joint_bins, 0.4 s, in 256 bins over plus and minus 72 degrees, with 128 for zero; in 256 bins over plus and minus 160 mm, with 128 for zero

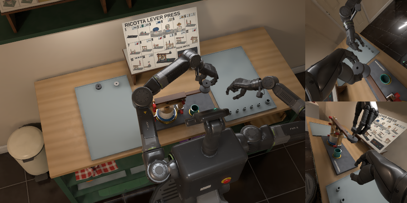R joints 88 103 -84 121 130 -48 -32, 352 -327 152, 1 37 -93, 76 60 25, 15, tips 15 26 124, 15 69 125, 7 43 74, -10 41 66, -22 39 60. L joints 111 -4 -85 68 122 -68 -32, 418 -195 248, -1 3 -100, 23 97 2, 38, tips 15 -20 124, 24 -73 125, 6 -73 125, -10 -42 56, -22 -42 51. Torso joints 230. Base. Camera -410 425 1708, 48 -19 -86, -35 -94 1

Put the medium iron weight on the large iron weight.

128 128 128 128 128 128 128 40 128 128 128 128 128 128 128 128 128 128 128 128 128 128 128 127 129 126 130 128 130 128 62 128 128 128 128 129 127 128 128 128 128 127 128 128 128 128 129 128 128 128
